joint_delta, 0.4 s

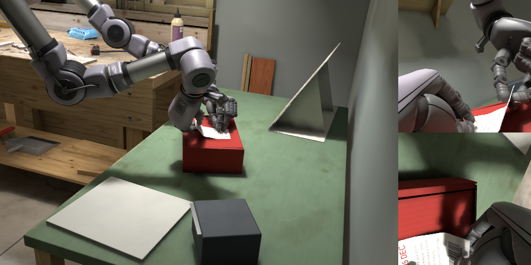R joints 23 -6 88 27 -114 152, 530 -114 103, 38 75 -53, -67 -17 -73, 0, tips 15 38 124, 21 52 126, 5 51 126, -12 43 56, -28 40 51. L joints 41 -10 35 81 -65 -86, 599 -93 88, 4 -74 -67, -38 61 -69, 0, tips 15 -44 123, 21 -54 126, 5 -50 125, -11 -41 62, -27 -38 57. Torso joints 694. Base. Camera 442 -1133 515, 9 92 -39, 100 -7 5

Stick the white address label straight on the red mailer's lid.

R494500515502495501507t500495500i501506500m500506500r500500500l500500500 L498500495495504499500t500497499i500504499m500506498r500500500l500500499 B500500500
